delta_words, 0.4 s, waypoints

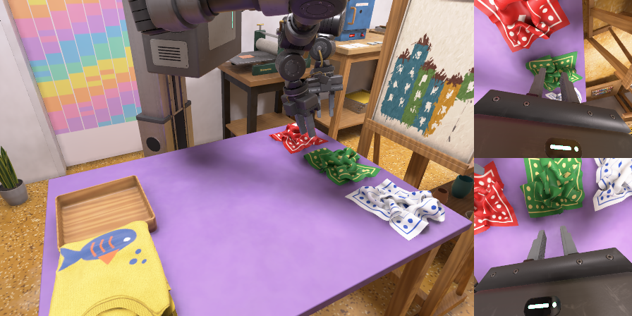R 212 398 806, 33 94 -1, 46 -17 -87, 29. L 299 396 941, 12 96 -24, 99 -15 -9, 29. Base. Camera 1335, 0 52 85, 100 0 0

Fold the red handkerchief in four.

R left 13 down 22 away 55 tipaway 4 cw 19 tipleft 1 L right 14 down 22 away 35 cw 2 tipleft 4
